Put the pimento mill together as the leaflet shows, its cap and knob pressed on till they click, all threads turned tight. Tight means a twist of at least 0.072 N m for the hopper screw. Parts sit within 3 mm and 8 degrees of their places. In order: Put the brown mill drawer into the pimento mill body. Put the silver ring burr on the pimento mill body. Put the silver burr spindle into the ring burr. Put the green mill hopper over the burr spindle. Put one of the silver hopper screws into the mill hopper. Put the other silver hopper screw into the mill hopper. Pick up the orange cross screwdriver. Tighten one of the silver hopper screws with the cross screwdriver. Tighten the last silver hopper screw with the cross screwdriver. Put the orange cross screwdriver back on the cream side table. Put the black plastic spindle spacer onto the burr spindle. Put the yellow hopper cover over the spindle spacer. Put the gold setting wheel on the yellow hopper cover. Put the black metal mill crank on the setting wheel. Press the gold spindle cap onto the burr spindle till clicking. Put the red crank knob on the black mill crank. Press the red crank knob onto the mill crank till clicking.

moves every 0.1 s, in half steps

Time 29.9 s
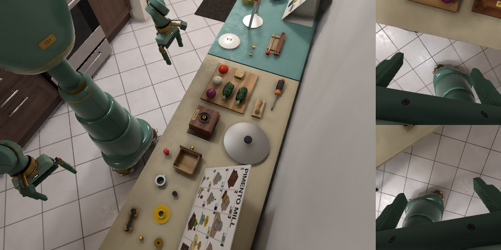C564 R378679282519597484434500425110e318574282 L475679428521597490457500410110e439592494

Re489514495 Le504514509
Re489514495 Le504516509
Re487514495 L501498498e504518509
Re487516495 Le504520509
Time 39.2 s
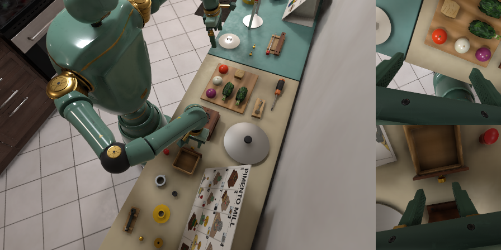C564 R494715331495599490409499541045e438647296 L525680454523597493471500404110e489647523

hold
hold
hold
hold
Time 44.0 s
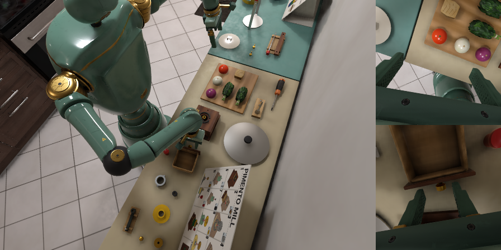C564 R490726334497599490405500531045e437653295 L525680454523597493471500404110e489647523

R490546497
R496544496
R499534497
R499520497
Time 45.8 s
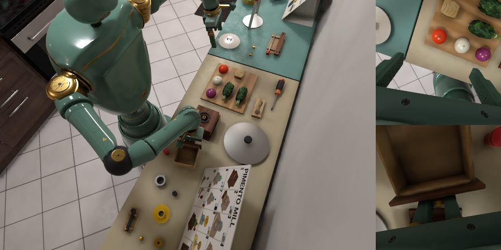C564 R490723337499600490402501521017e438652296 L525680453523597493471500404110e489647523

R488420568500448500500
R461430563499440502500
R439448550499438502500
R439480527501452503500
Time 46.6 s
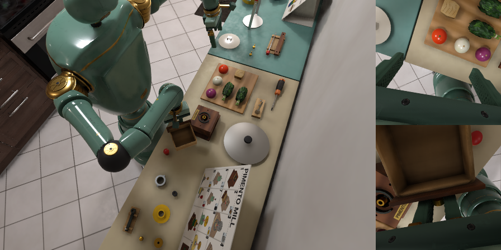C564 R477709352504599491406501465017e438641296 L525680454523597493471500404110e489647523

hold
R500498500
hold
hold
R489492508500494500500
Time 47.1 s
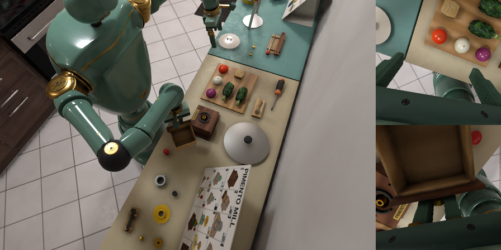C564 R477709352503599490406500465017e438641296 L525680454523597493471500404110e489647523

R471480521500484500500
R453484544500468500500
R440498570500452500500
R446520589502444501500e544504545
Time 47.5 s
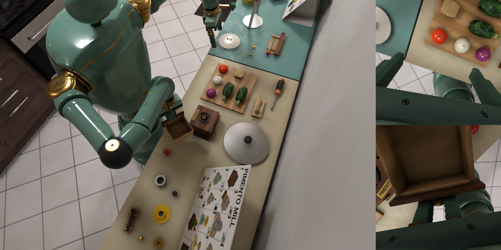C564 R468707361506599491417500445017e441639299 L525680453523597493471500404110e489647523

R464540598502442501500
R485560596502446501500
R502576589500454500500
R509580565501468498500
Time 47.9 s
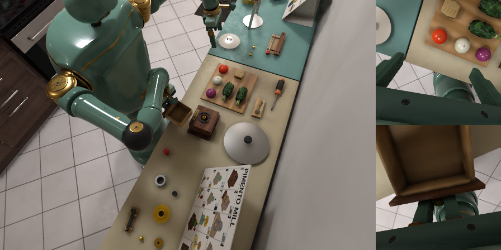C564 R464719381507600494445499417017e453646315 L525680454523597493471500404110e489647523

R510574539501482498500
R511554514501492498500
R515530501
R519512494
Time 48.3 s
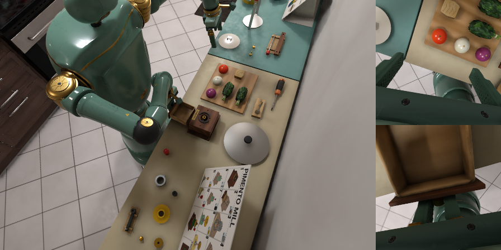C564 R467731386509600495452500412017e456653320 L525680454523597493471500404110e489647523

R521502490500500500500
R517498493
R509498500
R504498504
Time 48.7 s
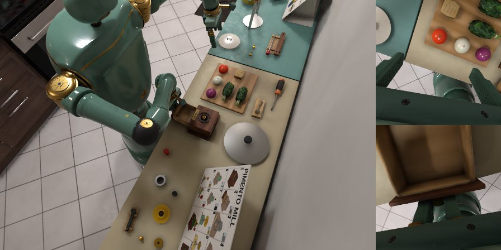C564 R470731385508600495452500412017e455653320 L525680454523597493471500404110e488647523

R504498506
R504500502500496500500
R505500494501492498500
R505498491
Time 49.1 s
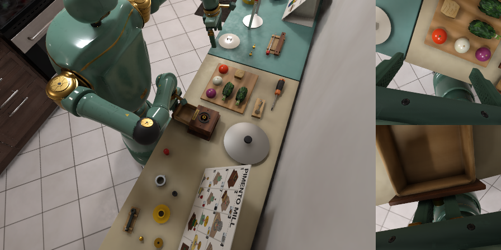C564 R471731385509600496454500411017e456653320 L525680454523597493471500404110e488647523

R500498496500496500500
hold
R500500500500500500500
hold
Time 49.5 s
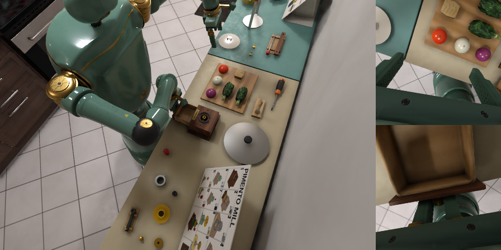C564 R471731384509600496456500410017e455653319 L525680454523597493471500404110e488647523

R505498494500498500500
R515500483500494500500
R533500474
R551500470500498500500
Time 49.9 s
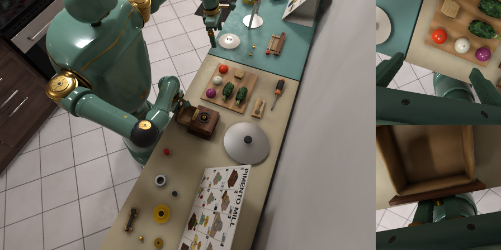C564 R475731381508600496458500409017e454652317 L525680454523597493471500404110e488647523

R559500472
R559500472
R548500477
R532498485
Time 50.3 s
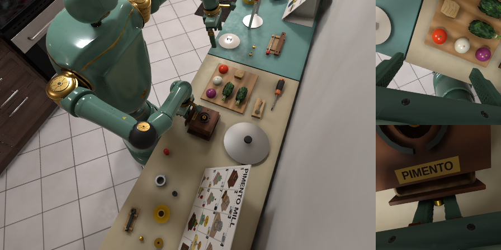C564 R487732375508600497459500409017e454652316 L525680454523597493471500404110e488647523

R521498490
R517500493
R512500495
hold
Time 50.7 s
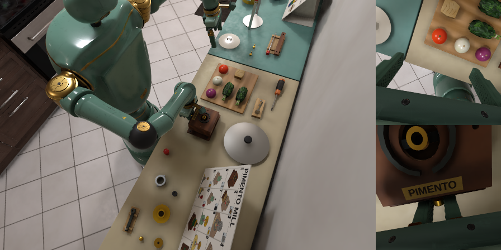C564 R491732374508600496459500409017e454652316 L525680454523597493471500404110e488647523

hold
hold
R504498497499500497519
hold
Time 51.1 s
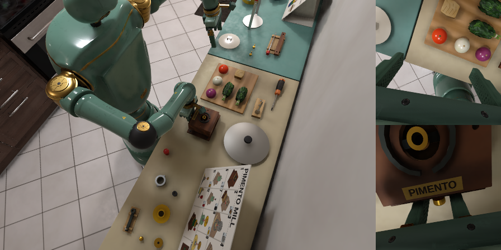C564 R491732374509600496459500409036e454652316 L525680454523597493471500404110e488647523

R504500497
R504500497500500500500
R504496497
R503480499
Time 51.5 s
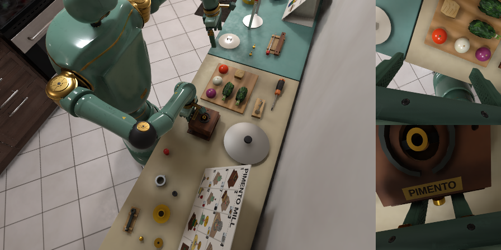C564 R491731374508600497459500409036e454652316 L525680454523597493471500404110e488647523

R500464500
R498448499
R497442501
R496450503
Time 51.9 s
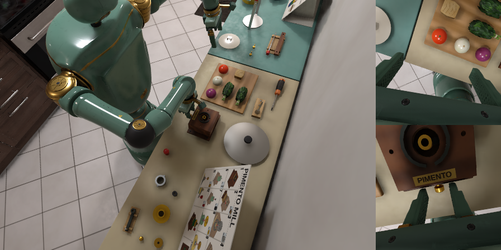C564 R491720374509600496459500409036e453645315 L525680454523597493471500404110e489647523

R495464502
R497480501
hold
hold
R496498498500502500540
